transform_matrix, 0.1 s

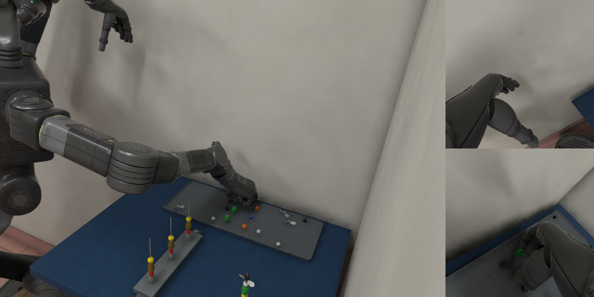R 567 -420 7, 8 15 -99, 87 -48 0, 4, tips 18 32 106, 19 59 108, 6 44 71, -10 40 63, -21 39 56. L 300 -96 468, 1 10 -99, -85 -52 -6, 96, tips 15 12 123, 21 -106 124, 4 -106 125, -13 -107 122, -28 -104 102. Base. Camera -30 -1172 693, 50 74 -45, 84 -54 6
right matrix: 0.478 0.875 0.080 0.567 0.862 -0.484 0.149 -0.420 0.169 -0.002 -0.986 0.007; gripper: 0.004; thumb: 0.018 0.032 0.106; index: 0.019 0.059 0.108; middle: 0.006 0.044 0.071; ring: -0.010 0.040 0.063; little: -0.021 0.039 0.056
left matrix: 0.525 -0.851 0.007 0.300 -0.847 -0.521 0.104 -0.096 -0.084 -0.061 -0.995 0.468; gripper: 0.096; thumb: 0.015 0.012 0.123; index: 0.021 -0.106 0.124; middle: 0.004 -0.106 0.125; ring: -0.013 -0.107 0.122; little: -0.028 -0.104 0.102
base: 0.000 0.000 0.000

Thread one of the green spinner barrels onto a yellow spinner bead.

right matrix: 0.478 0.875 0.080 0.567 0.862 -0.484 0.149 -0.420 0.169 -0.002 -0.986 0.009; gripper: 0.000; thumb: 0.018 0.035 0.105; index: 0.019 0.055 0.107; middle: 0.006 0.044 0.068; ring: -0.010 0.040 0.060; little: -0.020 0.040 0.055
left matrix: 0.525 -0.851 0.007 0.300 -0.847 -0.522 0.103 -0.096 -0.084 -0.060 -0.995 0.468
